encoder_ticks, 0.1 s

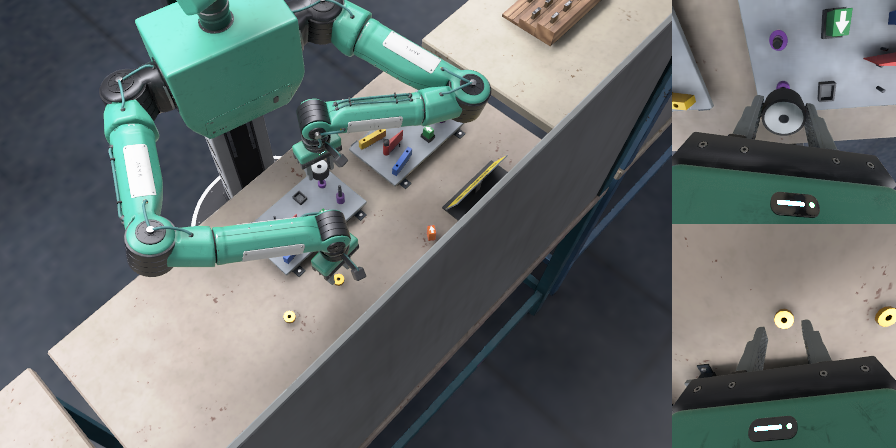R joints 94 16 -105 93 -87 75 -123, 574 4 922, 1 1 -100, 32 -95 -1, 43. L joints 76 33 -83 141 83 -98 108, 322 93 966, -1 -1 -100, 2 -100 1, 49. Torso joints 641. Camera 1210 -255 2420, -44 19 -88, 48 87 -6
3117,2230,851,3101,1056,2901,650,43,2917,2421,1107,3655,2990,930,3279,49,641

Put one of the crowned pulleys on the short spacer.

3117,2230,851,3101,1056,2901,650,43,2912,2423,1101,3653,2980,933,3276,45,641
